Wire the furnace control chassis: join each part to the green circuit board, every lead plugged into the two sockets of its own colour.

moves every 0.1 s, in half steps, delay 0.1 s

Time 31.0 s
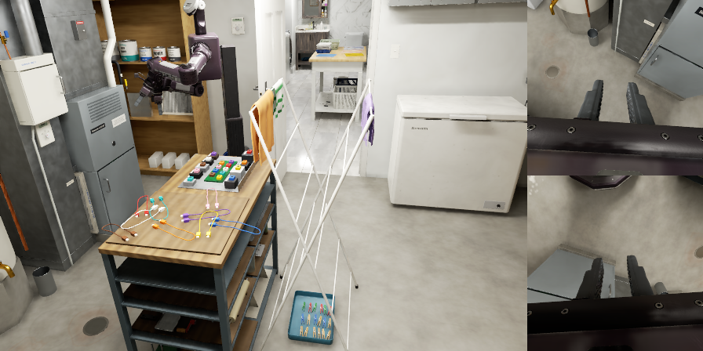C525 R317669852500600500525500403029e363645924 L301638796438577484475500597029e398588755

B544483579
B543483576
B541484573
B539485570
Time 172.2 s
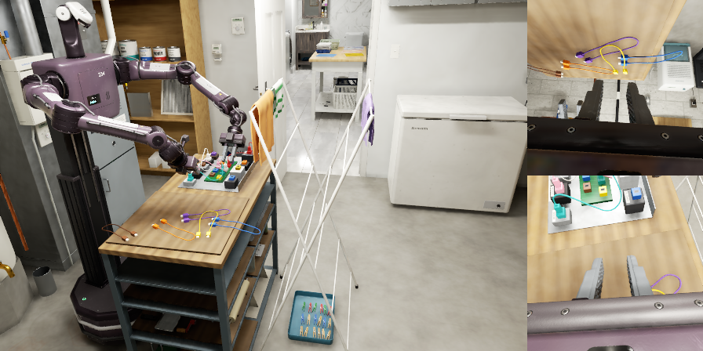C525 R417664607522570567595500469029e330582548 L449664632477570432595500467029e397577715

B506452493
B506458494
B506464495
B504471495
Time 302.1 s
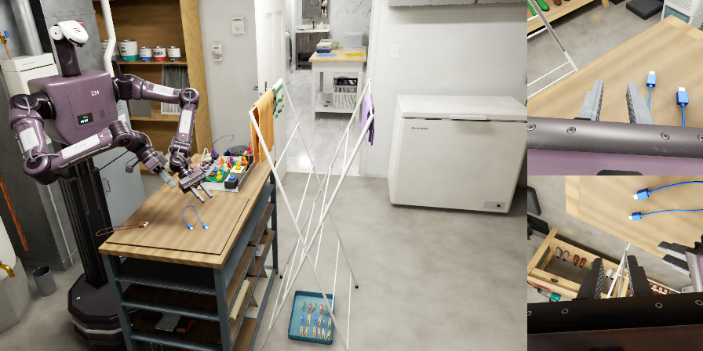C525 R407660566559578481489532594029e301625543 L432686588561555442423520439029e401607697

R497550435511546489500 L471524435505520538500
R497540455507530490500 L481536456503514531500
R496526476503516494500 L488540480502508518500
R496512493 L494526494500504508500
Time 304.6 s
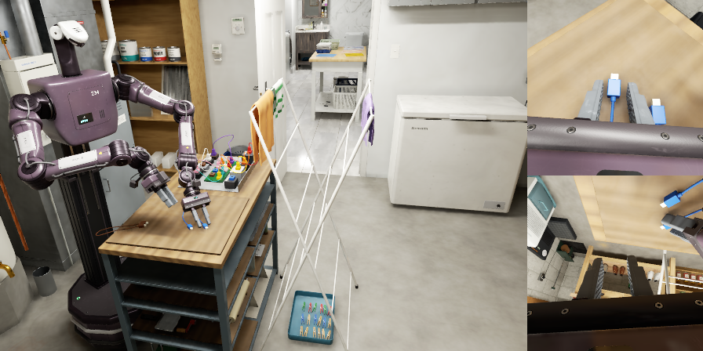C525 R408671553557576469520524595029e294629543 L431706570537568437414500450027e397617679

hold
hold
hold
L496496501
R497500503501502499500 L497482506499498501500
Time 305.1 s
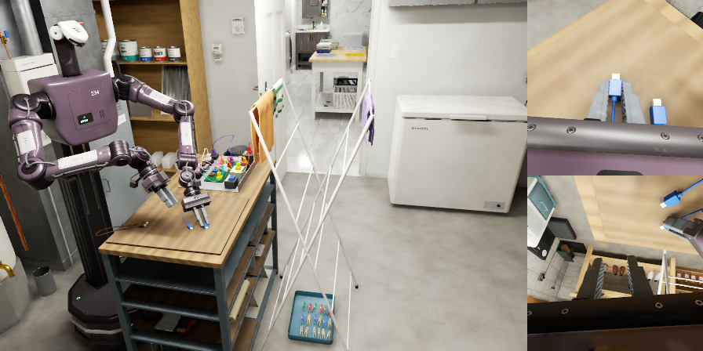C525 R408671553557576469520524595029e294629543 L431706570537568437414500450015e397617679

R497504506501504499500 L496468513497496503500e509484514
R497510514504508499500 L492458534490492507500e513482544
R499514521507516496500 L489456557483488514500e512486571
R499520530507522493500 L491462572480486517500
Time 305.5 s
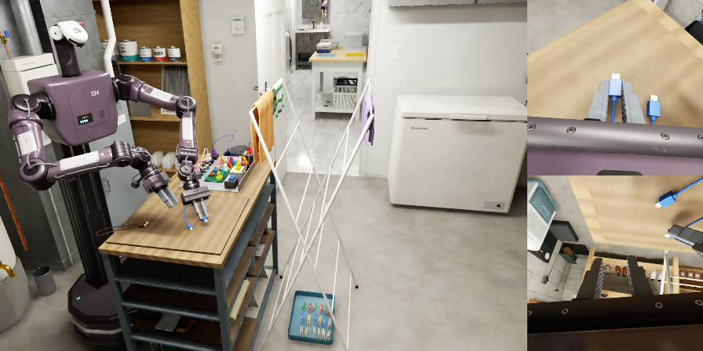C525 R408673556556576467527521594029e296632545 L430697577537566434417491445015e400613690

R499524535507524493500 L491472575478486517500
R500528537508528491500 L488482575476486519500
R502532541508534489500 L488486575478486520500
R502538547507538484500 L489488574478486520500
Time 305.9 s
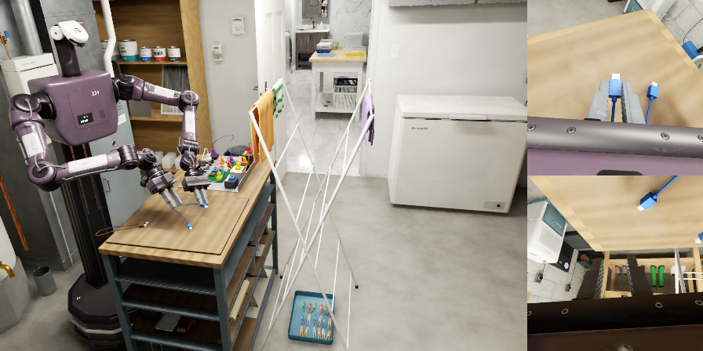C525 R409678563553575461545514588029e297635549 L428693592536560428425472440015e398612706

R502544552504538482500 L491492572478488520500e482490564
R502548549504536482500 L491494561483490517500
R502550541503530483500 L492496545487492513500
R500544525501520487500 L493498527493496507500
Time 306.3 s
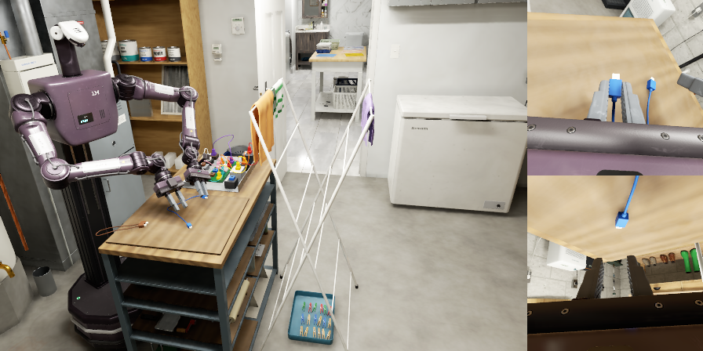C525 R410690575550570448571502571029e305636557 L426691608534553423437452439015e393609723

R500536511501510493500 L494500511497498503500
R497520503
L497500500500500500500
hold
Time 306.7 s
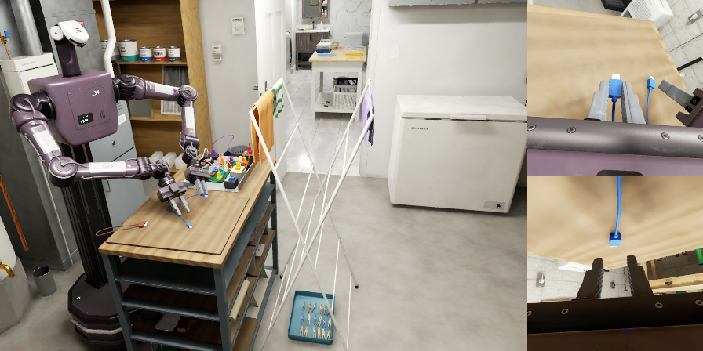C525 R410695577549568446574500567029e307636559 L426691609534553422438450439015e392609725

R497498500
hold
hold
R504512496500512500500
R511528491500524500500
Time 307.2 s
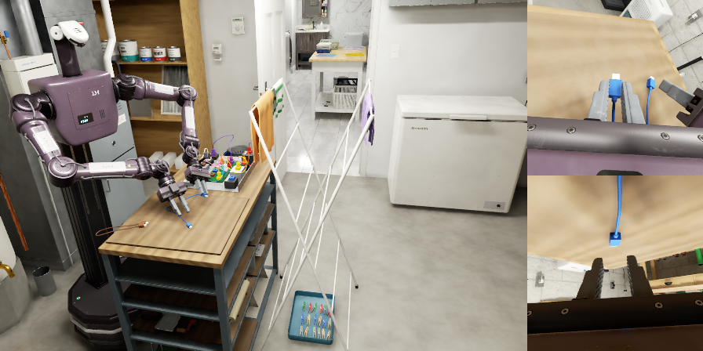C525 R410695577549568446574500567029e307636559 L426691610534553422438450439015e392609725

R513536490500522500500
R511538486500516500500
R507532484
R503522486499502499471
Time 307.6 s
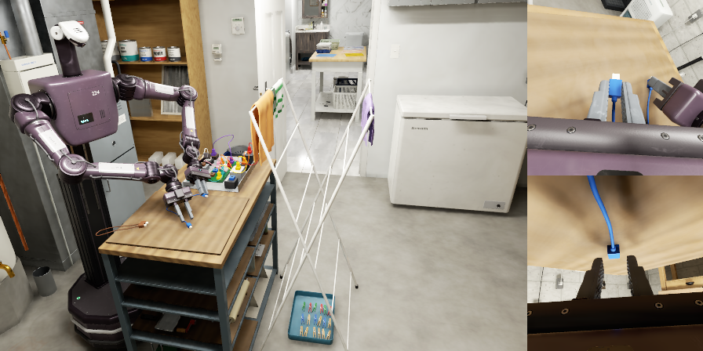C525 R414702574540568439583500555029e313637568 L426691610534553422438450439015e392609725

hold
R497500497
hold
hold
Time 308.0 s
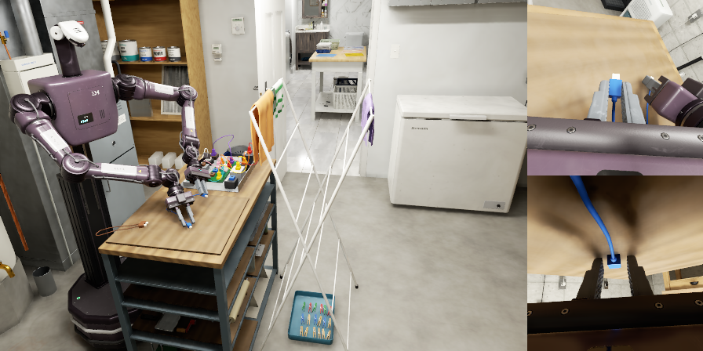C525 R415705573540568438584500554028e314637569 L426691609534553422438450439015e392609725

hold
R496496499503500500500 L497496500
R496482499510496501500e501496496 L497486500501504504500
R494466500521492501500 L497474500506506508500
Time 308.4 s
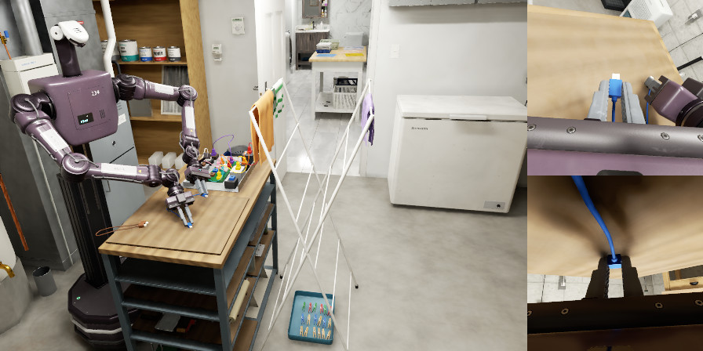C525 R415705573540568439584500555015e314637569 L426691610534553422438450439015e392609725

R491450497531482503500 L497462500513512507500
R489442494537472505500 L496456501516518501500
R489438489535462507500 L496456501517524491500
R486444486533454504500e477516500 L496462501518530484500
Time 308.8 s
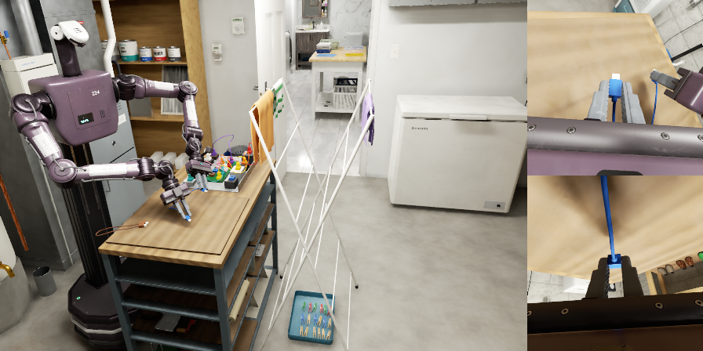C525 R414694572545582465574488567015e302642562 L426682610524561424433454442015e393602727

R486452486527448501500 L497468503517532477500
R486460486521442498500 L497472503515536473500
R484466487514440494500 L494478503514538469500
R484468487507442490500 L494480500514538466500
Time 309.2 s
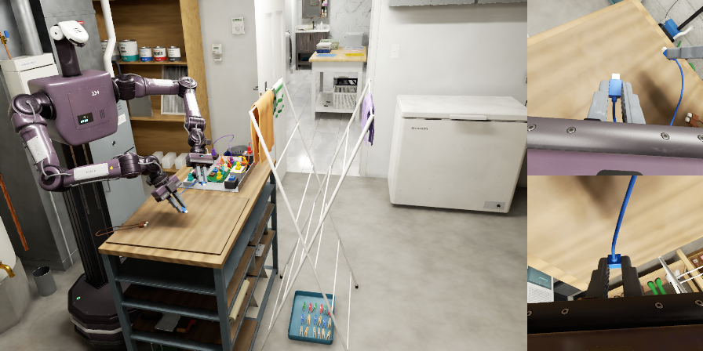C525 R411685569551586497546476585015e298643560 L426676610517566427416471455015e393598728

R487472487503442486500 L492482500512540465500
R487476487500442483500 L490484499512542465500e510486484
R486478486496442482500 L492486500511542463500e510482484
R487480487493444479500 L491488497511544463500
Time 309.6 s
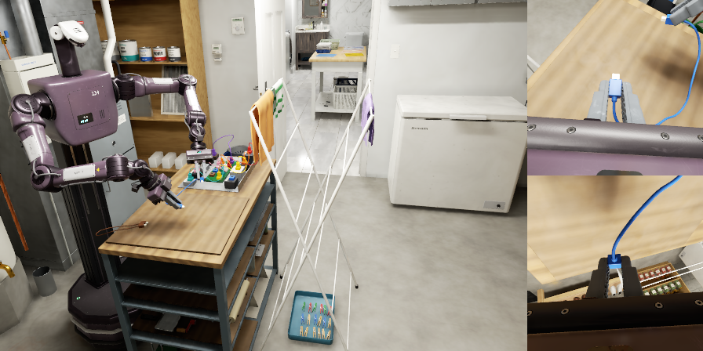C525 R409678566555580526497471596015e296638551 L425672610512570430401503486015e394594727

R490482487490446473500 L490490499510544465500
R490486487486448472500 L490490499508544463500
R490486487484450470500 L489490497508546463500
R489486489483452469500 L490492496507546465500
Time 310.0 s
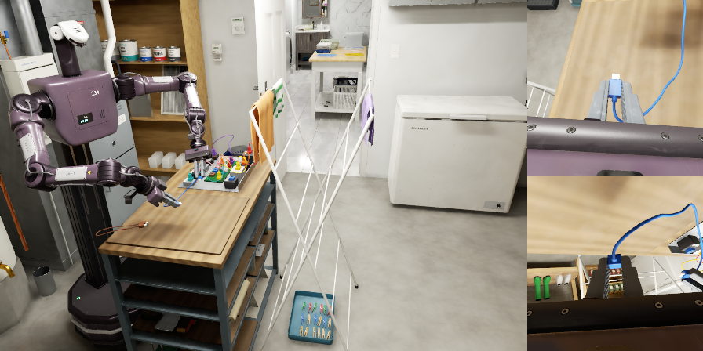C525 R407675563556572542454485587015e295634547 L423670610508572431407530520015e395591725

R490488490481452468500 L490492496507546465500
R491490489478454468500 L487492496505546463500
R493490490477456466500 L487494496504548465500
R491490492477456463500 L487496496505548466500e508486477
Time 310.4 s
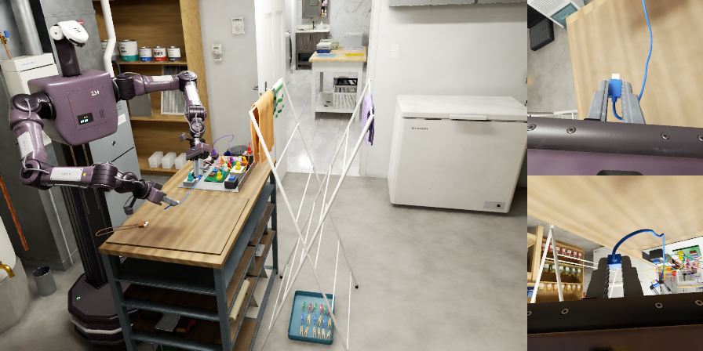C525 R406672561555565552425511566015e295630544 L422669609504574433431551552015e396590723

R493490490476456465500 L489494494504548465500
R491490489474458463500 L487494496502548466500
R493490490473460462500 L487494496501548467500
R493492493471462464500 L486494494501550467500
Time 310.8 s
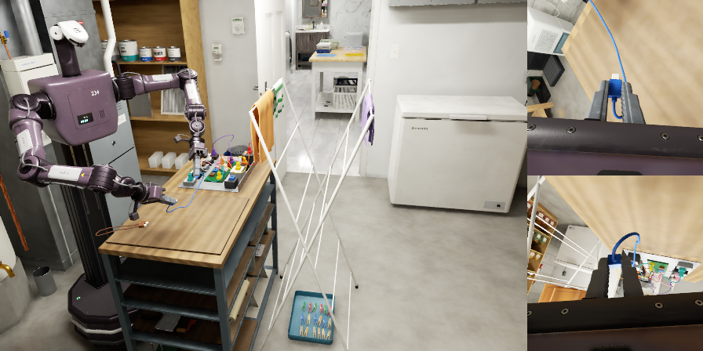C525 R406670559554560559416539538015e296626542 L420668608500575434464561571015e397587721

R494492494471462464500 L486496494501550467500
R494494492471462464500 L486496494500548469500
R494494492470462462500 L486496494498548470500e508486474
R494494492470462462500 L486496494497550469500e508482472
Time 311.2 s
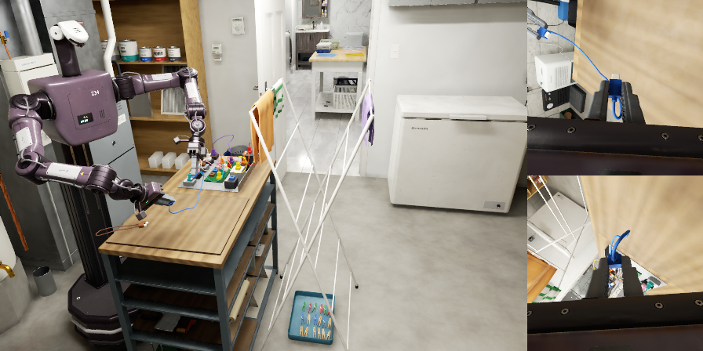C525 R405669556553557562428569499015e297621539 L417667607493577436513564576015e398584718

R494494494469464464500 L484496493495550470500
R494492494467464462500 L484498493495550470500
R494494494467464462500 L484498493494550472500
R496494496467464465500 L484496493493550473500
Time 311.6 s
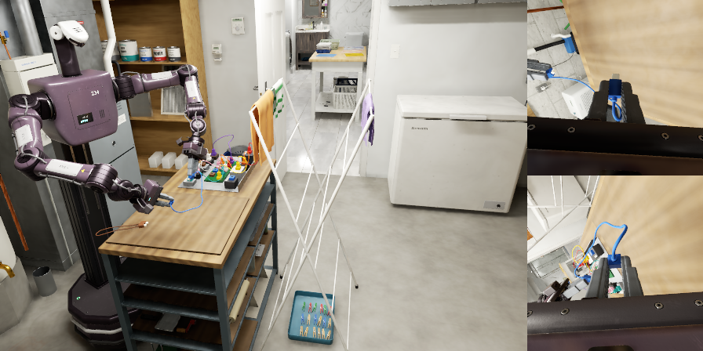C525 R405668555552557564451581467015e298618538 L415667605487577438550559564015e399582715

R496494496467464465500 L486496492493550473500
R496496496467464465500 L484496490491550472500
R497496494466464466500 L483498492490550473500
R497494494464464465500 L483498492490550476500
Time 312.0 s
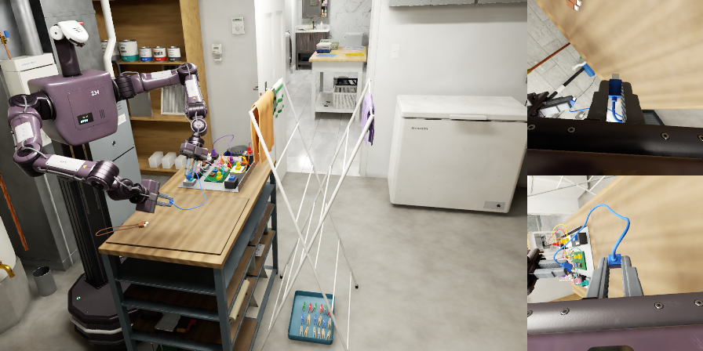C525 R406667553550559563491576436015e300612536 L412666603479577440583547531015e401579710

R497496497466464466500 L484498493488548477500e507504476
R497498497464464468500 L483498492486548478500e505504472
R499494496463462469500 L483498492486548478500
R499496496463462469500 L483498492484550476500e505502466
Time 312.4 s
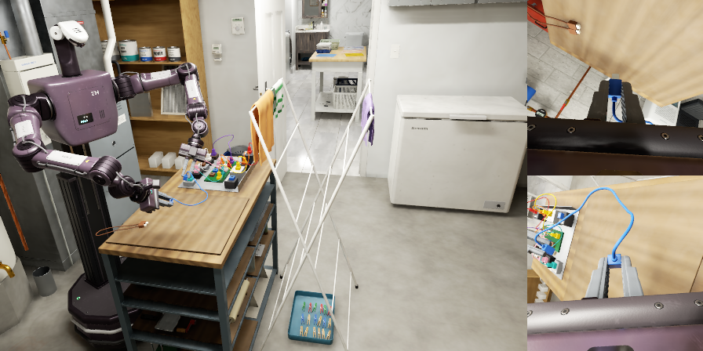C525 R406666551549562561524557422015e301609535 L410666602471576442594534498015e401578707

R499498496464462471500 L482500490483550478500e507510470
R499498496463462472500 L482500490481548482500
R500496497464462473500 L483498492481544482500
R499498499467464476500 L484498493483542483500
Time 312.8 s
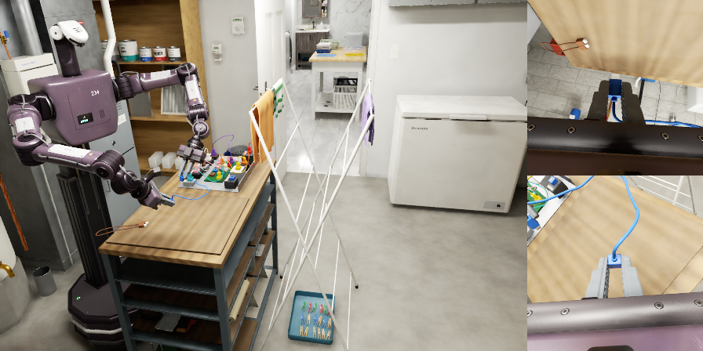C525 R408666550546568557558526422015e302603535 L407666600463575445590516460015e402578703

R497498500473472482500 L487496493484534487500e504508473
R497498500480480489500 L490498493489524492500e504516479
R494500500490488496500 L491500497494512494500e503514486
hold
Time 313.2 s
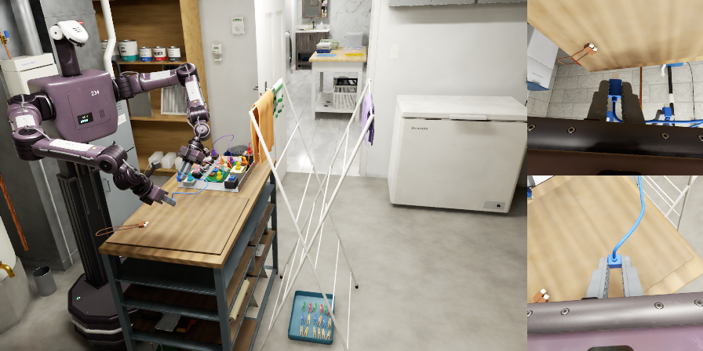C525 R409665549544573552576500436015e304598535 L404666598456573447577500436015e403578699

R494500503
hold
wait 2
R492500503
hold
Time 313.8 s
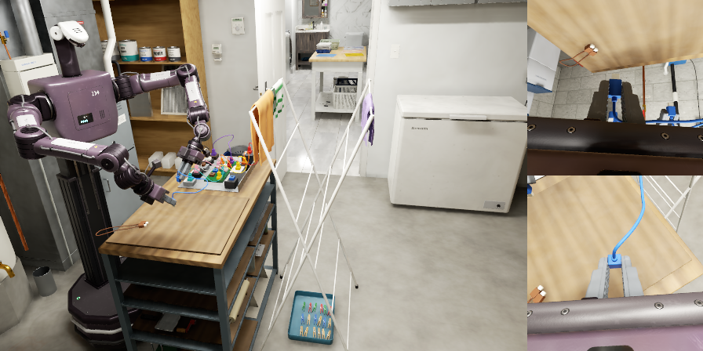C525 R409665549543573552577500436015e304598535 L404665598456573447577500436015e403578699

hold
R493500504500500497500
hold
R494500503500500500500
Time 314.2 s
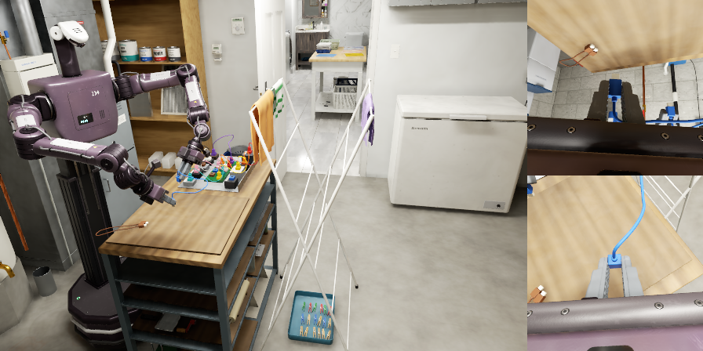C525 R408665549544573552577500436015e304598535 L404665598456573447577500436015e403578699

R494500500
B499503504
B498510515
B496520530
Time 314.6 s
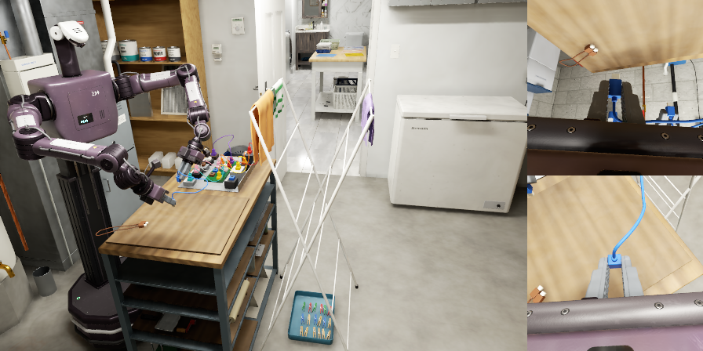C525 R409666550544573553577500436015e304598535 L405665598456573447577500436015e403578700

B494531544
B492539556
B491545565
B490548569
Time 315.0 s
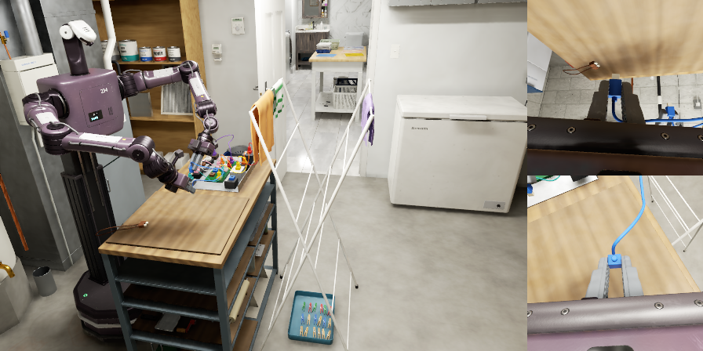C525 R426666578537573558585500447015e324598550 L415666626463573442584500446015e400578727

R489500497 B489548569
B489546567
B490541561
B492534551
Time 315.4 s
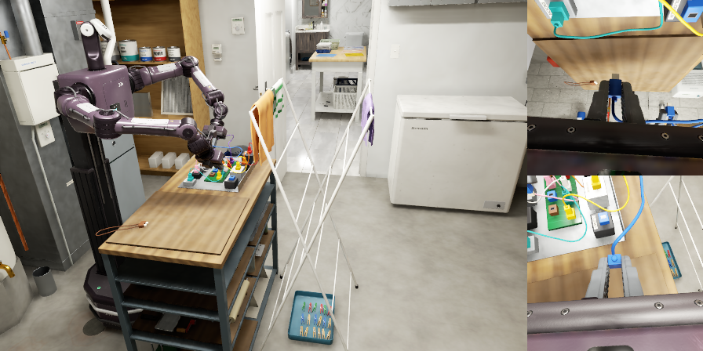C525 R446665637522573564595500468015e357598589 L426665681478573435595500467015e387579779

B495526538
B498516524
R503502494
hold
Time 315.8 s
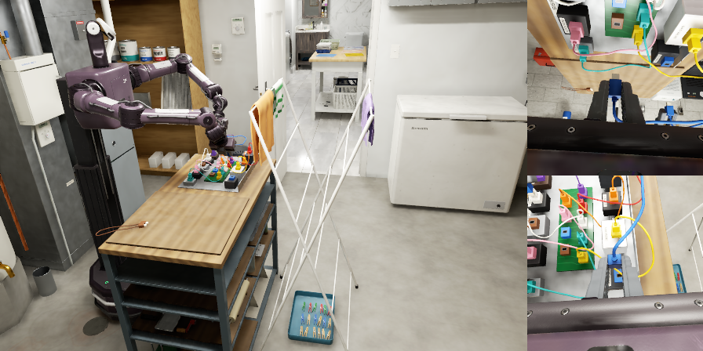C525 R452666664515574566598500478015e366598605 L427666706485572433597500477015e380579794

hold
hold
hold
hold
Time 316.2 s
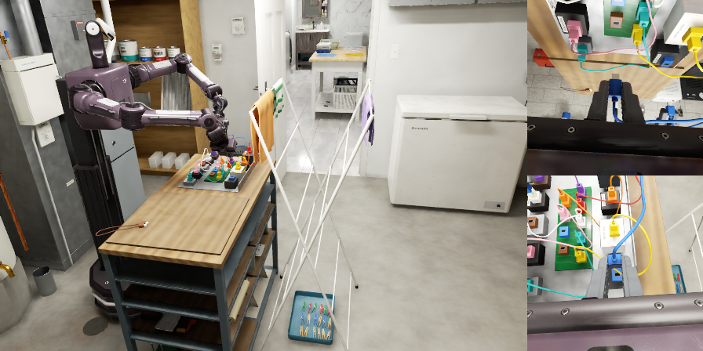C525 R452666661516573567597500477015e366598604 L426665702484573434597500477015e380579793

hold
hold
R496498496
hold
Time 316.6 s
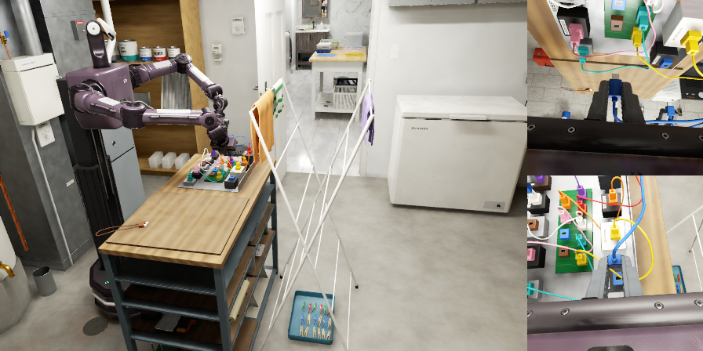C525 R452666662515573566597500477015e366598604 L427666704484573433597500477015e380579793

hold
hold
R493506499 L503516506
R489516494 L509536508
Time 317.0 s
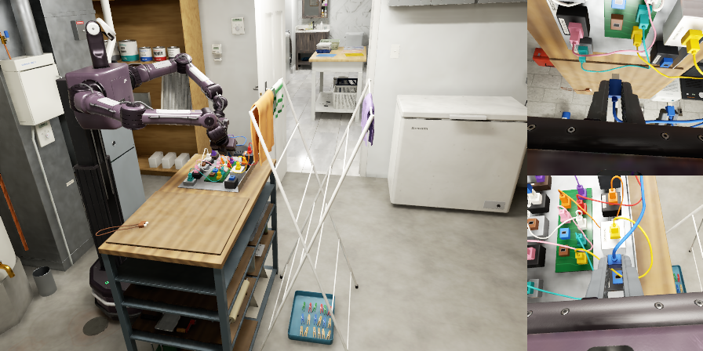C525 R452666662516573566597500477015e366599604 L427666704484573433597500477015e380579793

R486528489497500500500 L511552508
R487534487 L513562510
R489538489497500500500 L510566510
R489540492 L507562507
